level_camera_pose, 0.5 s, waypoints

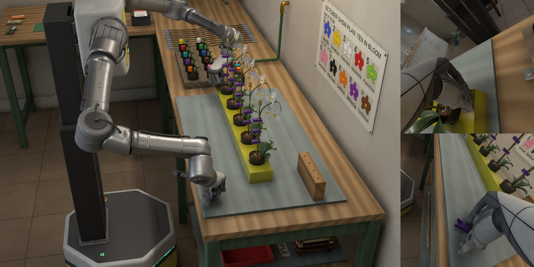R 19 1145 1347, 0 100 0, 43 0 90, 13, tips 16 30 122, 18 72 123, 7 47 80, -11 44 71. L 67 1099 2086, 14 98 -15, 78 -1 63, 0, tips 19 -46 120, 20 -55 121, 7 -49 67, -11 -47 60. Base. Camera 1163, -1 54 84, 100 2 0
R505786587500600500543500590013t500500500i500500500m500500500r500500500 L517775771514598485578499563000t500500500i500500500m500500500r500500500 B500500500

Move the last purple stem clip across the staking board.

R504788587500600500544500590007t500504500i500496501r500500499 L517777772514598484578499563000t503473487i505523485m500501501
